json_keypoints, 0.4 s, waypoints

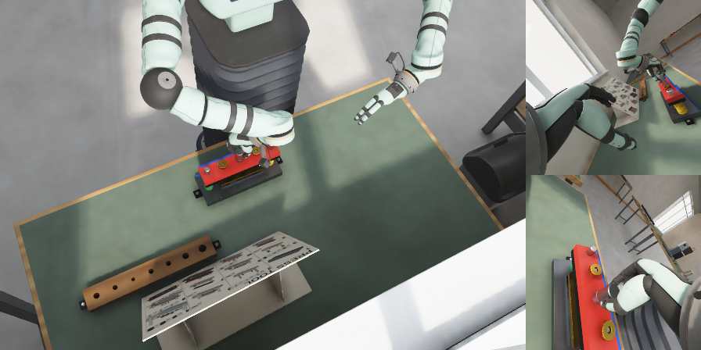R 369 -206 148, -1 0 -100, -75 -67 0, 10, tips 12 23 104, 13 54 105, 5 36 56. L 456 126 253, 0 -53 -85, -37 79 -49, 69, tips 13 2 105, 20 -80 105, 5 -81 105. Base. Camera 923 -454 1229, -38 23 -89, 44 90 4
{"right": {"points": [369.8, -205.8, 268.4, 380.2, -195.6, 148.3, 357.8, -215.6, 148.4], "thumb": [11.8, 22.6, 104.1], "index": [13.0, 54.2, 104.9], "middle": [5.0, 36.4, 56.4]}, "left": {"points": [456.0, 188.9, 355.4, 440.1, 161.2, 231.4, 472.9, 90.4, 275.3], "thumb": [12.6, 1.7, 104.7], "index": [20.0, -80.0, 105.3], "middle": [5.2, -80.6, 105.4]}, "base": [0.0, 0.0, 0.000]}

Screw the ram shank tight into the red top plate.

{"right": {"points": [369.0, -204.5, 267.9, 378.1, -205.7, 147.9, 358.4, -202.6, 148.0], "thumb": [13.6, 38.0, 99.4], "index": [14.9, 40.0, 100.3], "middle": [5.0, 36.4, 53.5]}, "left": {"points": [455.7, 188.2, 355.6, 439.7, 160.5, 231.6, 472.4, 89.8, 275.4], "thumb": [12.4, 2.6, 104.9], "index": [20.0, -81.0, 105.4], "middle": [5.1, -80.4, 105.4]}, "base": [0.1, -0.2, 0.000]}
